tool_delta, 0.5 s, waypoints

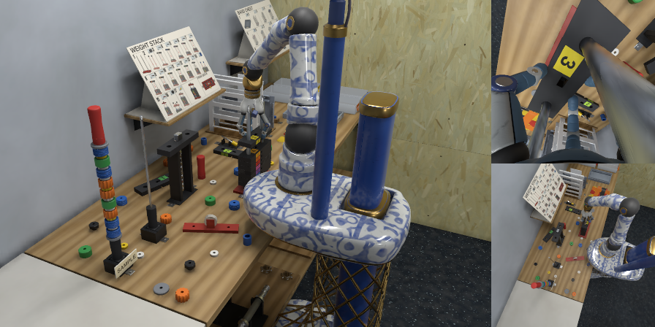R 21 737 1658, -2 100 0, -91 -1 41, 53, tips 0 -48 147, 18 17 145, -26 15 145. Base. Camera 955, 0 46 89, 100 0 0

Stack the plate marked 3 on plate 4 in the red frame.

R499500538500500500485t500534490i497475492m502483495 B500500500
